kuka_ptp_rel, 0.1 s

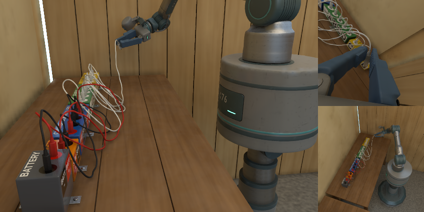R joints 77 58 80 77 73 18, 407 -586 995, 92 18 -36, 33 -85 41, 11. Torso joints 229. Base. Camera 670 762 1160, -31 -89 -34, -95 33 0

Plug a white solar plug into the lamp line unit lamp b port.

PTP_REL {A1 -1.36, A2 3.07, A3 -3.47, A4 5.50, A5 0.89, A6 3.14}
GRIP(0.3)
